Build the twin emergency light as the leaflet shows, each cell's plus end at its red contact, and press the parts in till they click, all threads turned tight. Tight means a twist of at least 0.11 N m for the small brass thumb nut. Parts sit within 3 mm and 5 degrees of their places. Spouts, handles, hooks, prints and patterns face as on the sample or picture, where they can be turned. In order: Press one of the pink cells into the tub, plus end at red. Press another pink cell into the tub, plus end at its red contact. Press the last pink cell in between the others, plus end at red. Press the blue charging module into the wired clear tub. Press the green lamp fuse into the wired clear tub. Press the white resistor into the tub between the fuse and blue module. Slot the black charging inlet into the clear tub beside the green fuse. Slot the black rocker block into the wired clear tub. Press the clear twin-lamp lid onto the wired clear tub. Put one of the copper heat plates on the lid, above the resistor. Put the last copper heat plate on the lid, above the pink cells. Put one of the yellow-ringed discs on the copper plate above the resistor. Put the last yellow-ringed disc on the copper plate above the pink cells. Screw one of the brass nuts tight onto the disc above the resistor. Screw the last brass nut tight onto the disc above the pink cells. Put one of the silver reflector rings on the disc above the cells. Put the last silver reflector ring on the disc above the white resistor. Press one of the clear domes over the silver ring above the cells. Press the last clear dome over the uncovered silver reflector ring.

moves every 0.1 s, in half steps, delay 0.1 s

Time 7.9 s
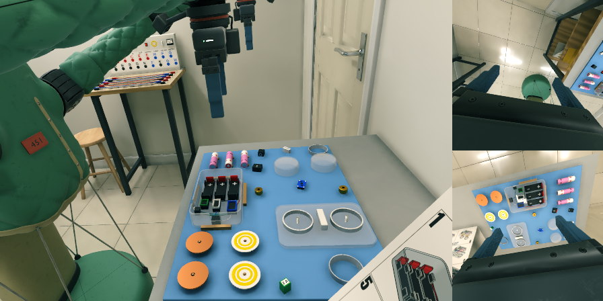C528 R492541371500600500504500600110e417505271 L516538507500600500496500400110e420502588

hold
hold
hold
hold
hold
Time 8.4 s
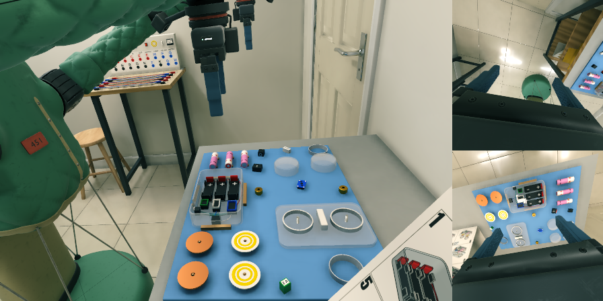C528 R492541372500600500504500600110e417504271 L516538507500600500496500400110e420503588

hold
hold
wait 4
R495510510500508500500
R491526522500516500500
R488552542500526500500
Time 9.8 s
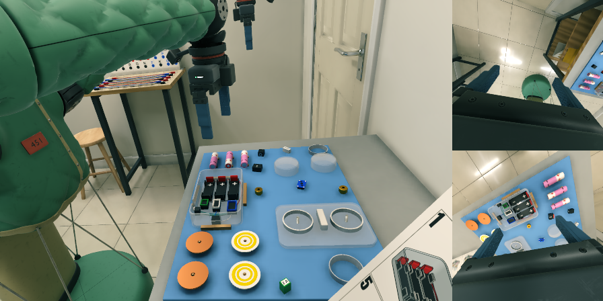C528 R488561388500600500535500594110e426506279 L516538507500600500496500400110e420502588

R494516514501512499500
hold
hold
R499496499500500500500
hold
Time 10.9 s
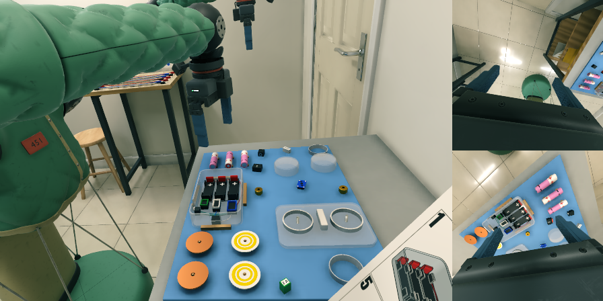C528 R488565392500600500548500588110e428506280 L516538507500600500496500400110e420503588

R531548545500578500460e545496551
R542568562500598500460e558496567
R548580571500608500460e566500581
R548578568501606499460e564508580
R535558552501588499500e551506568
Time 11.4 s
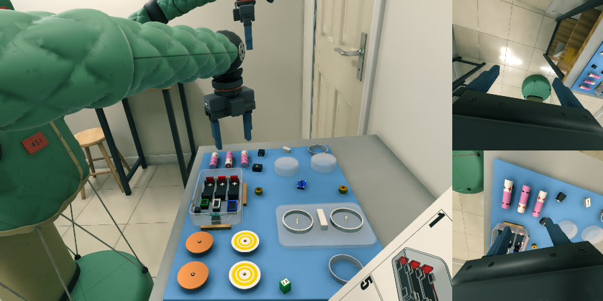C528 R498582407499600500597501525070e441504296 L516538508500600500496500400110e420503588

R522538535501568499500
R509518516501540499500
R503510503
hold
hold
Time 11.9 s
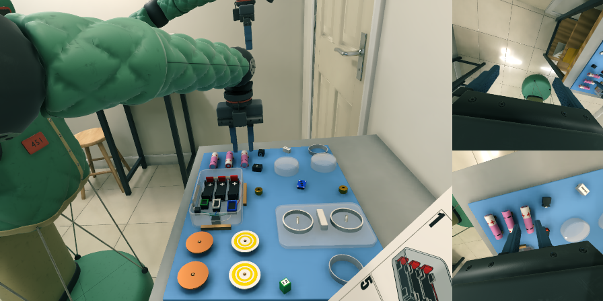C528 R501589412500600500600500493030e444505302 L516537507500600500496500400110e420502588

hold
hold
hold
R496496498
R494494497
hold
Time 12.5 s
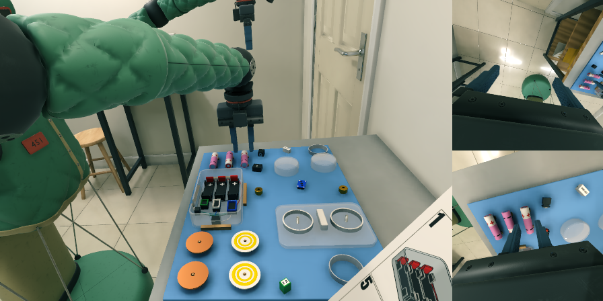C528 R501589412500600500600500493030e444505302 L516538507500600500496500400110e420502588

R497496497
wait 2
R499512499500502500500
R499528499
R499536499
R499530499
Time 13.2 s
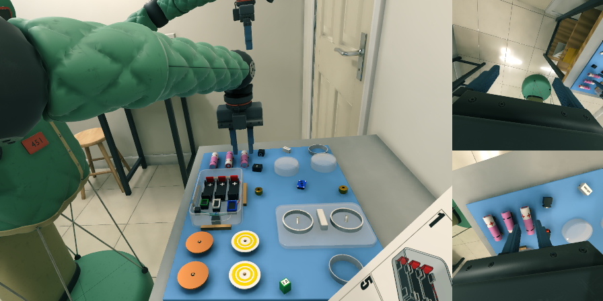C528 R501591412500600500600500492030e445506302 L516538507500600500496500400110e420502588

R499518499
R497506500501500499470
hold
hold
hold
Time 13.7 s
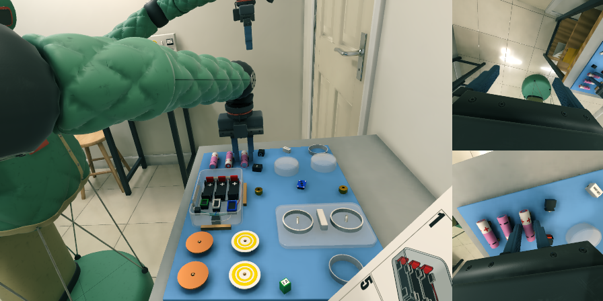C528 R501596412500600501600500493017e446508302 L516538507500600500496500400110e420502588

hold
hold
R497480497
R496458493e497486506
R492440474
R486440453
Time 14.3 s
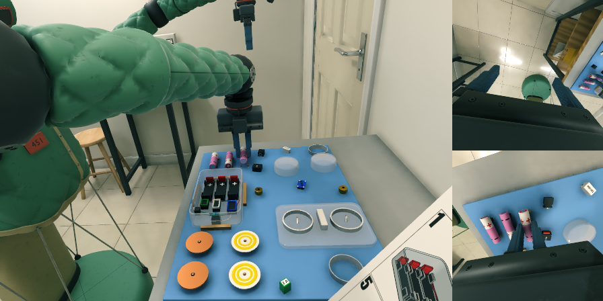C528 R501589410500600501600500493017e443505300 L516538507500600500496500400110e420502588

R475460422500500500500
R470482402e451510431
R469500392e445516425
R470500399
R475502422
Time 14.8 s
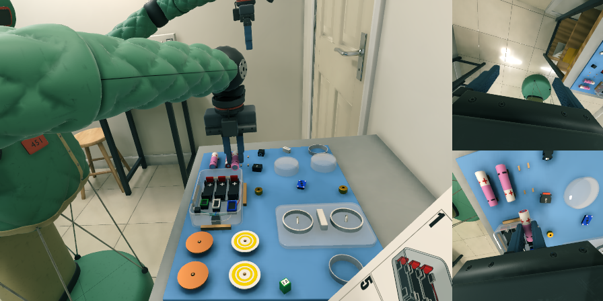C528 R495585389500600501600500493017e432505285 L516538507500600500496500400110e420502588

R483502450
R492502474
hold
hold
hold
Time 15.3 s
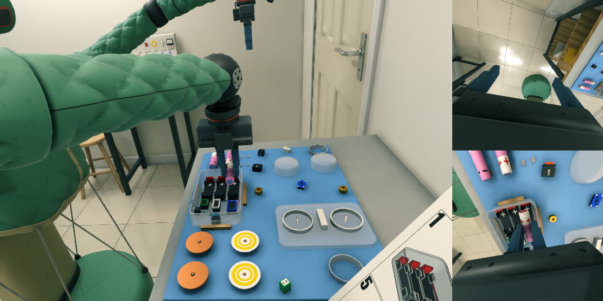C528 R493586380500600500600500493017e424508275 L516538507500600500496500400110e420502588

R497496500
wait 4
R500506500
R500514500
R500522500
R497522500
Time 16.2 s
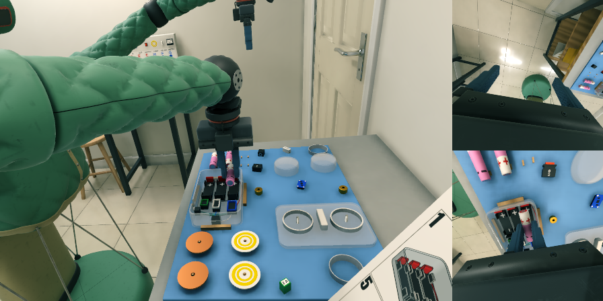C528 R493588380500600500600500493017e425509276 L516538507500600500496500400110e420502588

R497520500e514510509
R499516499e512504510
R499510499e512506510
R499504499
hold
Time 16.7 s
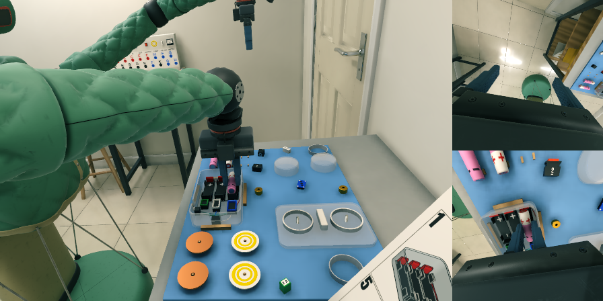C528 R493593380500600500600500493017e426510276 L516538507500600500496500400110e420503588

R499498499
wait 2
R496498498500500500510
R494498500500500500504
R494492500
R496484498
R497478500
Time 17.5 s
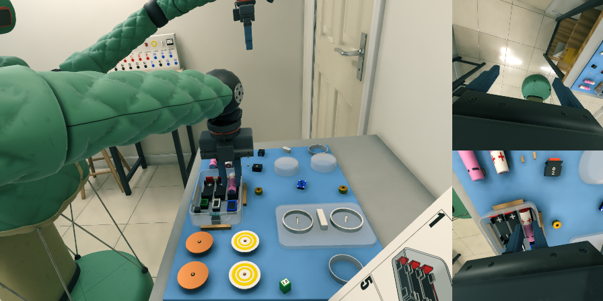C528 R493593380500600500600500493021e426510276 L516538507500600500496500400110e420503588

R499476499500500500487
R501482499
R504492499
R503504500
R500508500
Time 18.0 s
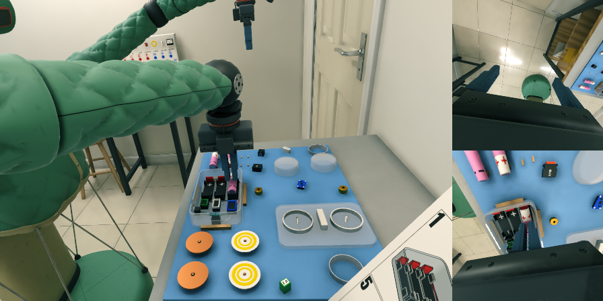C528 R493589380500600500600500493006e425509276 L516538507500600500496500400110e420503588

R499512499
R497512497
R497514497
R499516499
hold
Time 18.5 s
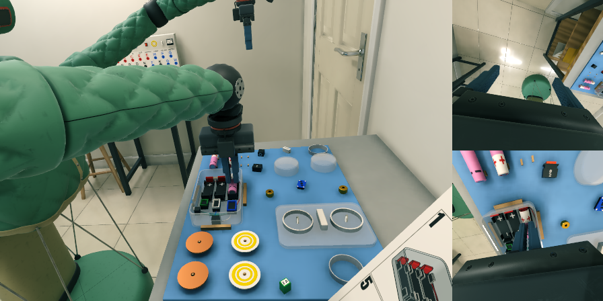C528 R493591380500600500600500493006e426510276 L516537507500600500496500400110e420503588

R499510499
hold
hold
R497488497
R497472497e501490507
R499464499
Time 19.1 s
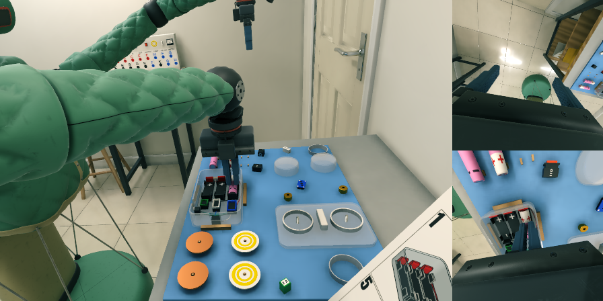C528 R493591380500600500600500493006e426510276 L516538507500600500496500400110e420503588

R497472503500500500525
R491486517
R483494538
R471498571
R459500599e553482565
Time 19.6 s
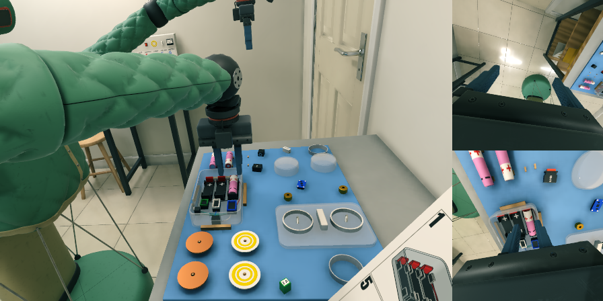C528 R491586385500600500600500492031e428506280 L516538507500600500496500400110e420503588

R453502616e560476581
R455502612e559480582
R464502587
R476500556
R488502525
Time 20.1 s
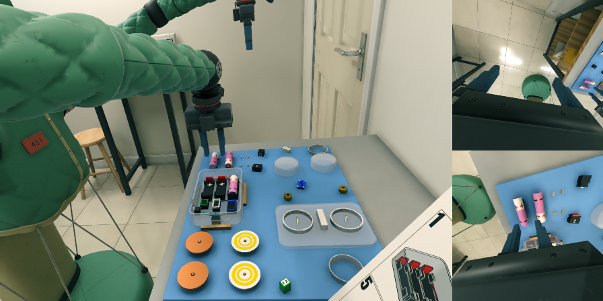C528 R481587411500600500600500493031e439501297 L516538508500600500496500400110e420502588

R494504508
hold
R499500499
hold
hold
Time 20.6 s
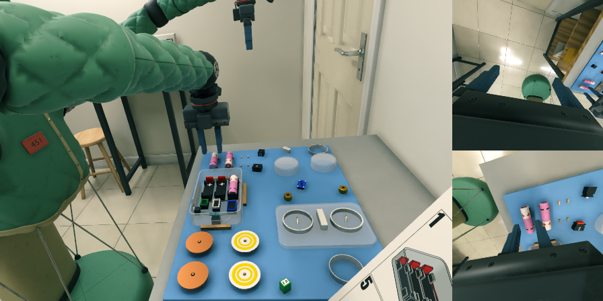C528 R480588413500600500600500493031e440501298 L516538507500600500496500400110e420502588

R499512499
R499526499
R499534499
R499530499
R497518500
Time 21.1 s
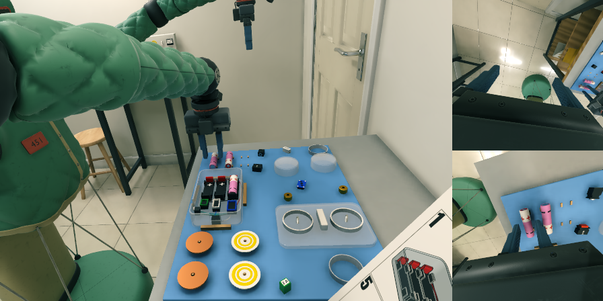C528 R481594414500600500600500493031e442504298 L516538507500600500496500400110e420502588

R497506500500500500469
hold
hold
R499498499
hold
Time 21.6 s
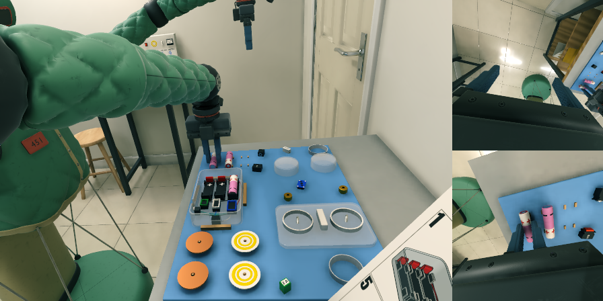C528 R481596414500600500600500492017e442505298 L516538507500600500496500400110e420502588

hold
R497478497e500492506
R499458493
R496442476
R494444450
R494458421e452502438
R491484401e447516426
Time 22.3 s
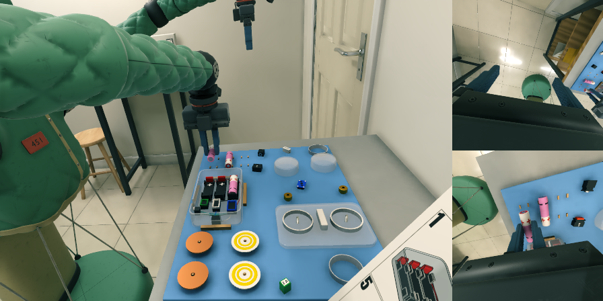C528 R480585407500600500600500493017e434501290 L516538507500600500496500400110e420502588

R492500389e441524421
R493502394
R494502418
R494502445
R498500474499498499500
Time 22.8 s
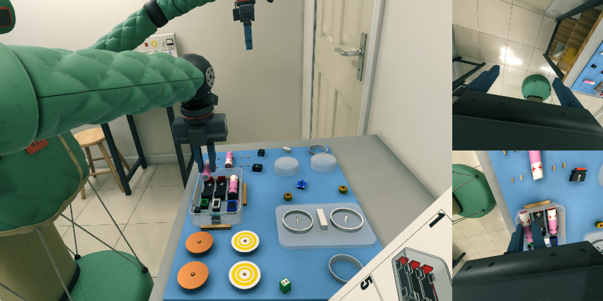C528 R479585383500600500600500493017e420507273 L516537507500600500496500400110e420503588

hold
hold
hold
hold
hold
hold
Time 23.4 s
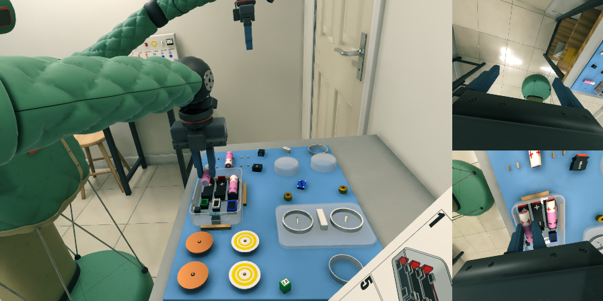C528 R479586381500600500600500493017e420507272 L516538507500600500496500400110e420503588

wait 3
R497504500
R496514501
R496522501
R497524500
R499520499e513508507
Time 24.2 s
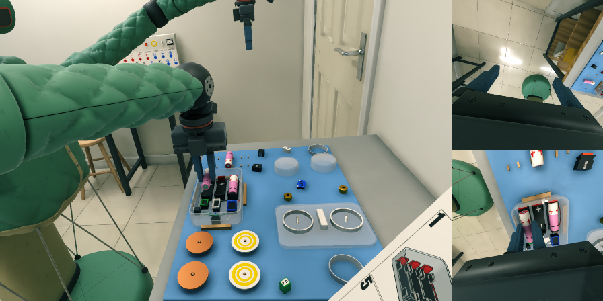C528 R479589382500600500600500493017e421508272 L516538507500600500496500400110e420503588

R499516499
R497510500
R497504500
hold
hold
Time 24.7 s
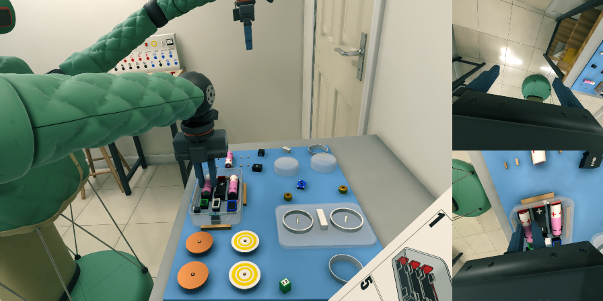C528 R479593382500600500600500493017e421509272 L516538507500600500496500400110e420503588

R499498499
hold
R499500499500500500510
R500500500500500500504
R500496500
R499488499
R499478499
R499474499
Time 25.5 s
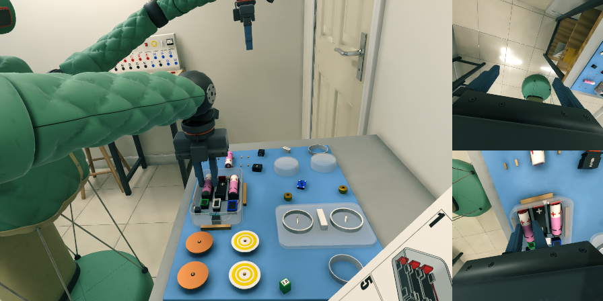C528 R479591382500600500600500493021e421509272 L516538507500600500496500400110e420503588

R496480498500500500487
R493488498
R492498497
R494504497
R497510497
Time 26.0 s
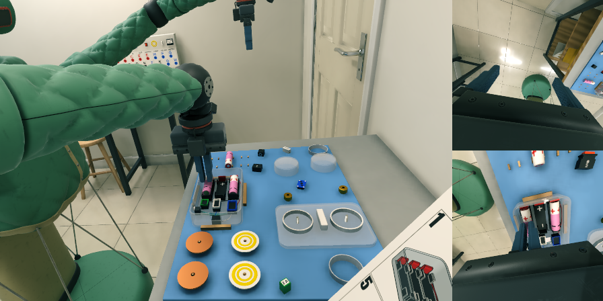C528 R478589381500600500600500493005e420508272 L516538507500600500496500400110e420503588

R499514499
R499514499
R497516500
R497516500
hold
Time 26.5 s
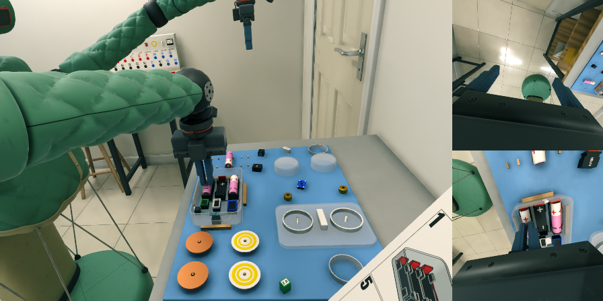C528 R478592381500600500600500493006e421510272 L516538507500600500496500400110e420503588

hold
hold
R496488498e503496503
R496472498e500488506
R497466500
R499474501500500500525
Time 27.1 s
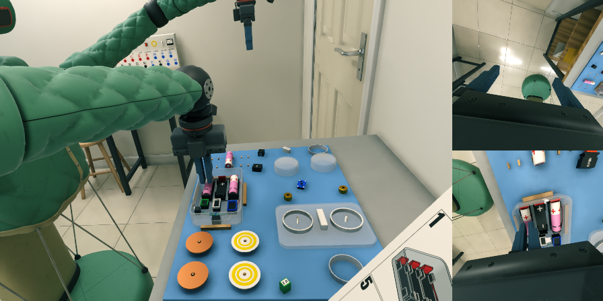C528 R478588381500600500600500493005e420507272 L516538507500600500496500400110e420503588

R504486516
R515494536
R526498569e562488563
R539500593e578486586
R542500609500502500500e585486601
